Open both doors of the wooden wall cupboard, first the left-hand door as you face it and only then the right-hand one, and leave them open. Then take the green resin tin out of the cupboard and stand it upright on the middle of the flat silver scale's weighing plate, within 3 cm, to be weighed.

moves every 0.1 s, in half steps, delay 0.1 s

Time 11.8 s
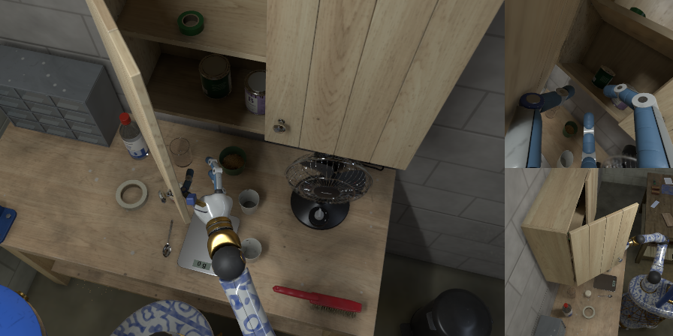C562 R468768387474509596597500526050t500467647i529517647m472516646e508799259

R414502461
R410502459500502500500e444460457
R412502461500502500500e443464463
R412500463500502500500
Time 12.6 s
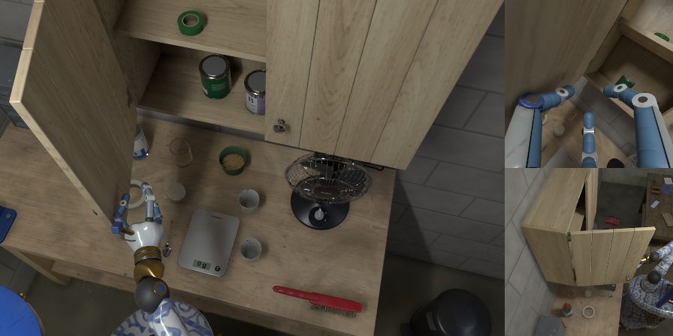C562 R430768372479509597598500521050t500467647i529517647m472516646e480782242

R426500488500500500500
R429502495500500500500
R429502499500500500500
R436500500500500500500
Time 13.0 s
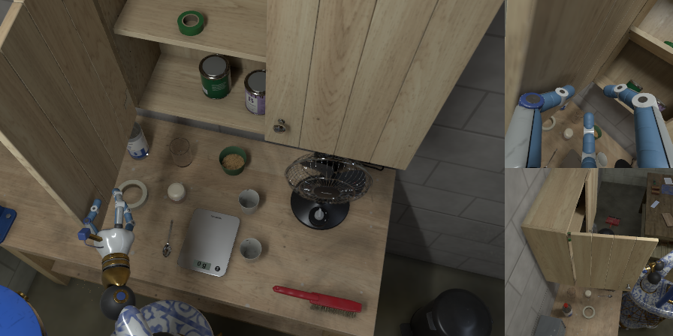C562 R413769369480509598598500520050t500467647i529517647m472516646e467775241

R448498501
R456500504500500500500
R458500505
R460500505500500500500
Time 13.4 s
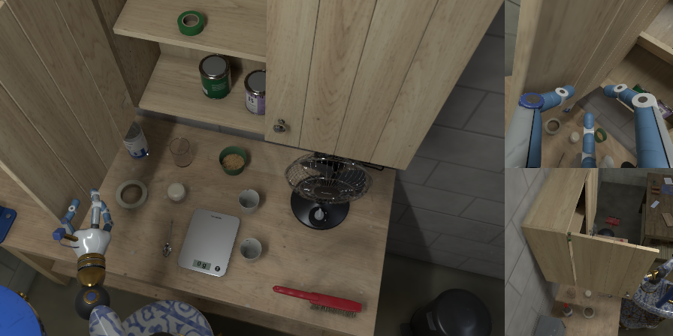C562 R402769370481509598598500519050t500467647i529517647m472516646e458771242

R466500504500502500500
R474500505
R480500505
R488500502
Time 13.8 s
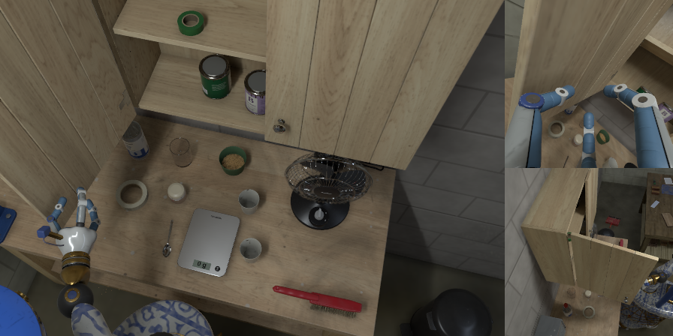C562 R394769371482509598598500518050t500467647i529517647m472516646e453768244

hold
hold
hold
hold
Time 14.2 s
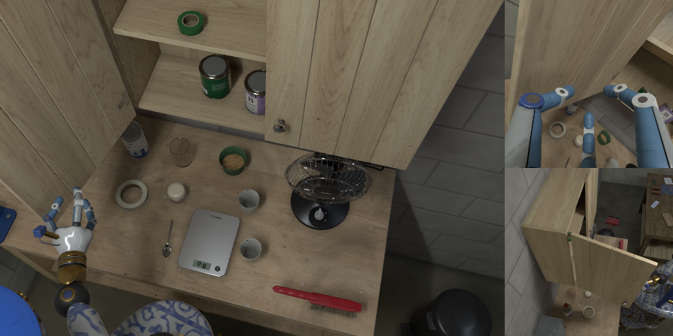C562 R393769371482509598598500518050t500467647i529517647m472516646e453768244

hold
hold
hold
R544498512502504500500t500501500i499499500
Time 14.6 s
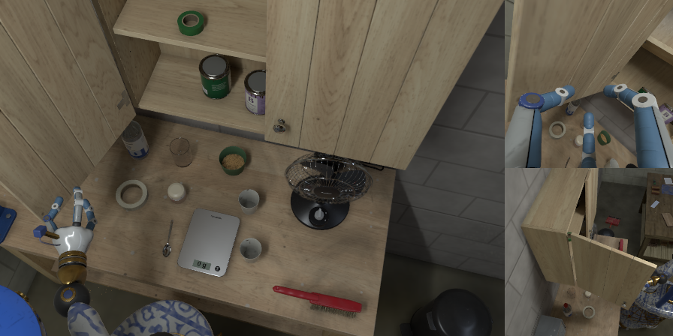C562 R393769371482509598598500518050t500467647i529517647m472516646e453768244

R590498523502508500500t500505498i494496498m505497499
R606500524502508502500t500501500i499499500m501500501
R604500525502508502500t500504499i495497499m504498499
R602498525502510500500t500498501i502501501m499501501
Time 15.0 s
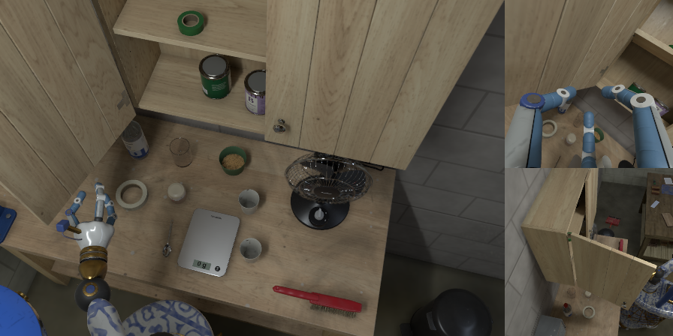C562 R412769376487507599599500513045t500470646i526515646m474515646e457772241

R602500525502510500500
R604498525504512499500e481502490
R602498525504514499500i501501500e465496495
R596500524502514500500e434486501
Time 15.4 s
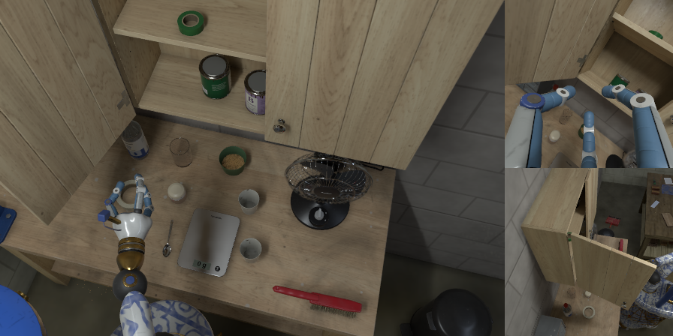C562 R435768381494505600600500506047t500468647i527515647m473516647e454772240

R592500522502514500500e387476513
R592500522502516500500e381472534
R598496525502518502500
R604498527502520502500
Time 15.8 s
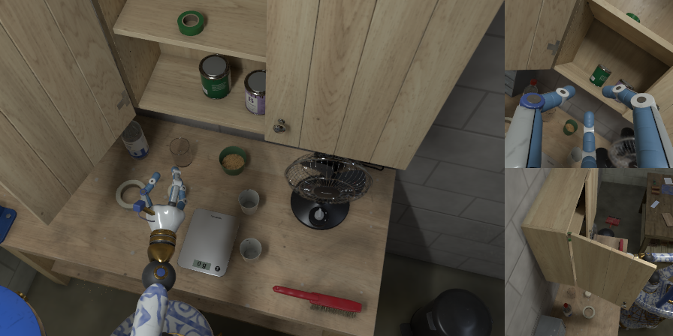C562 R456769386505504600600499495047t500468647i527516646m473516647e434766246

R606498524504524499500
R602500523504526499500
R602500525502526500500
R602500527502526500500
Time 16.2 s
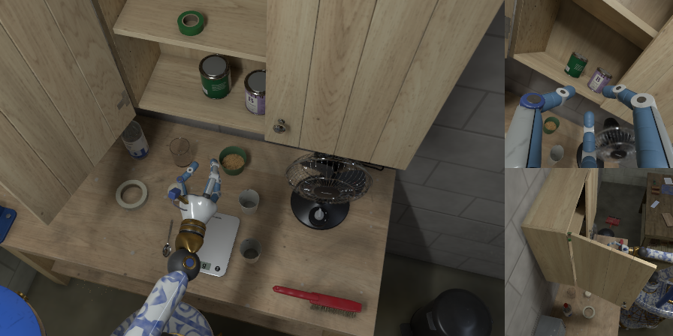C562 R480768392522502598598500478047t500468647i527516646m473516647e427760262

R600500527504526499500
R597500532504524499500
R592498540502522500500
R577498552502516500500
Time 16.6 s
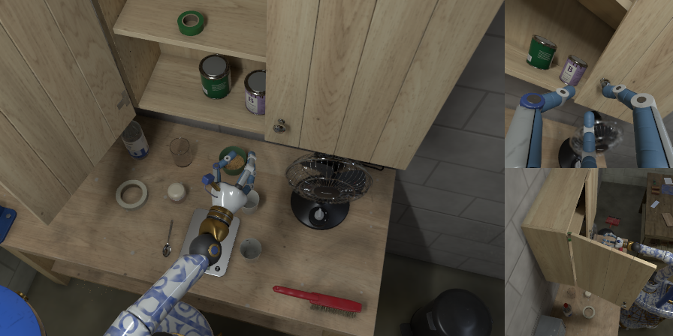C562 R502768398539500592592500461047t500468647i527516646m473516647e429755279

R559500563502508500500
R543500565500504500500
R532500560
R523500555
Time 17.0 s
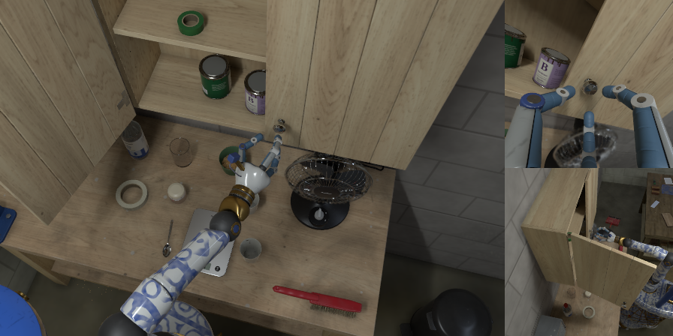C562 R516768411545500589589500455047t500468647i527516646m473516647e440753293

R518498548t500501500i499500500m501499500
R512500533t500507500i495497500m506496500
R504500514t500512500i490494500m511494500
R503498506t500511500i490494500m511494500
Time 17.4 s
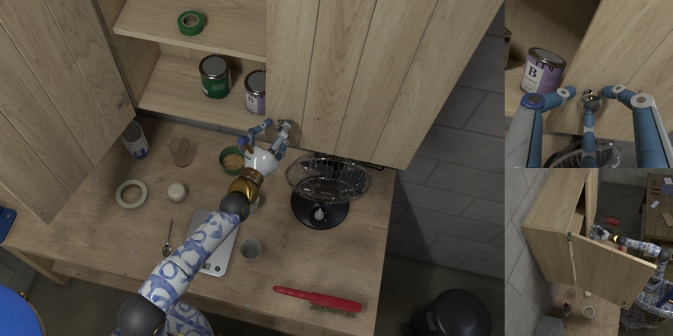C562 R519768420545500589589500455039t500473647i525514647m476514647e445754298

R503500506t500507500i490494500m505497500
Rt500504500i501500499m500500499
Rt500506497i489494494m512493494
Rt500517490i474485483m528484482
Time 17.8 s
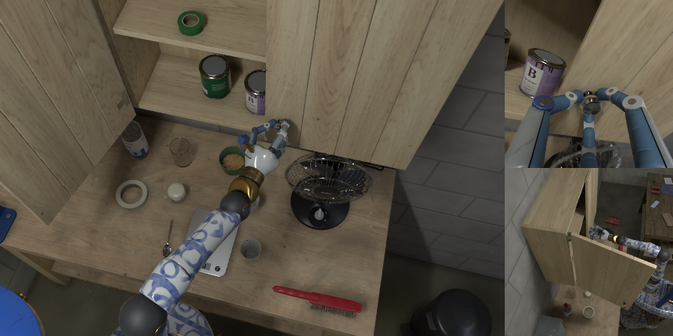C562 R519768420545500589589500455026t500482646i520511647m481511647e446754299

Rt500526483i463479471m538478470
Rt500525485i463480470m536480470
R500498486502498500500t500520489i466482473m532482473
R498500472502496500500
